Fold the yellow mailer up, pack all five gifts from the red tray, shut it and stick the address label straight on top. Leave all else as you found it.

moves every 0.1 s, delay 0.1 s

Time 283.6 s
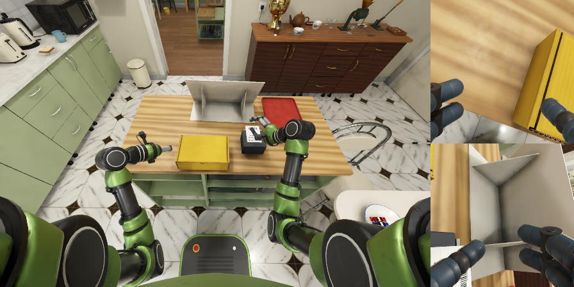C554 R541642381446533577498407538030t500476645i512522646m488522646e556655273 L433651347501585552595483526069t500544645i512457646m488458646e439659249 E500554

R538512513515449494500
R537513513513450499500
R532513513509454505500
R528512512505460510500
R523510509502467512500
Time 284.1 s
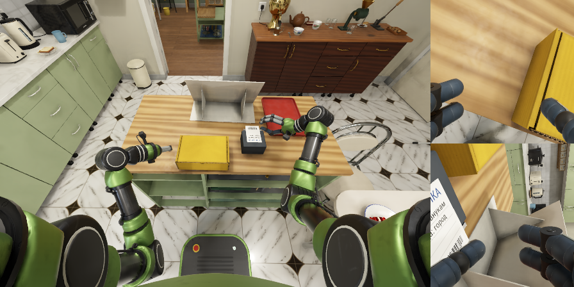C554 R554646385411526536476403510030t500476645i512522646m488522646e570643294 L433651347501585552595483526069t500544645i512457646m488458646e439659248 E500554

R515506504501478509500
hold
hold
hold
hold
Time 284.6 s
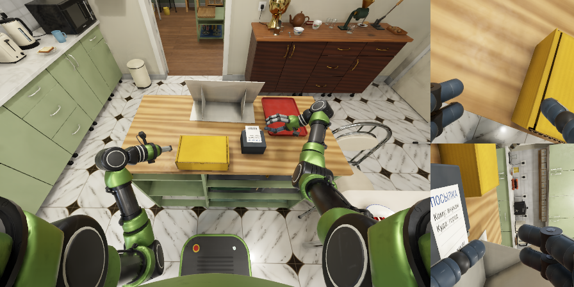C554 R561649387401513502487401500030t500476645i512522646m488522646e578630307 L433651347501585552595483526069t500544645i512457646m488458646e439659248 E500554

R499500500 L499500499
hold
hold
B500499501
B501490505
